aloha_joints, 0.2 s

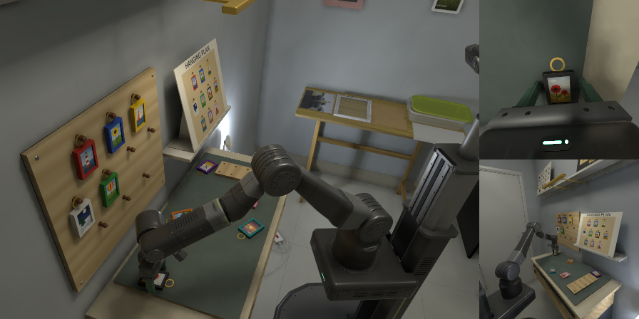R joints -13 60 53 0 67 -150, 719 91 27, 0 0 -100, 28 96 0, 77. Torso joints 419. Base. Camera 574 741 953, -10 -80 -59, -100 8 6
[-0.235, 1.049, 0.919, 0.000, 1.173, -2.619, 0.70, 0.419, 0.000, 0.000, 0.000]

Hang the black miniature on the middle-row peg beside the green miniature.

[-0.235, 1.048, 0.925, -0.004, 1.162, -2.617, 0.33, 0.419, 0.000, 0.000, 0.000]
